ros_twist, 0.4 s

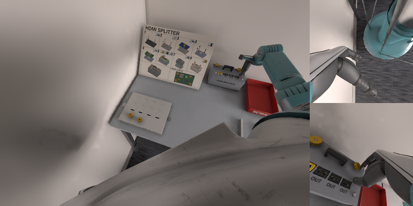R 376 -746 951, -1 1 -100, 57 -82 -1, 18, tips 16 25 125, 14 71 126, 6 44 74. L -23 256 644, -71 0 -70, -70 3 71, 96, tips 15 12 123, 21 -106 124, 4 -106 125. Base. Head -26 57. Camera 93 -30 1480, 49 -23 -84, -43 -90 0

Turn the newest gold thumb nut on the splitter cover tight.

right_twist: {linear: {x: 0.058, y: -0.035, z: 0.005}, angular: {x: 0.00, y: 0.00, z: 0.00}}
right_gripper: {position: 0.016}
right_thumb: {thumb_x: 0.000, thumb_y: 0.000, thumb_z: 0.000}
right_index: {index_x: 0.001, index_y: 0.004, index_z: 0.003}
right_middle: {middle_x: 0.000, middle_y: 0.000, middle_z: 0.000}
left_twist: {linear: {x: 0.000, y: 0.000, z: 0.000}, angular: {x: 0.00, y: 0.00, z: 0.00}}
left_gripper: {position: 0.096}
left_thumb: {thumb_x: 0.000, thumb_y: 0.000, thumb_z: 0.000}
left_index: {index_x: 0.000, index_y: 0.000, index_z: 0.000}
left_middle: {middle_x: 0.000, middle_y: 0.000, middle_z: 0.000}
cmd_vel: {linear: {x: 0.000, y: 0.000}, angular: {z: 0.000}}
head: {pan: 0.00, tilt: 0.00}
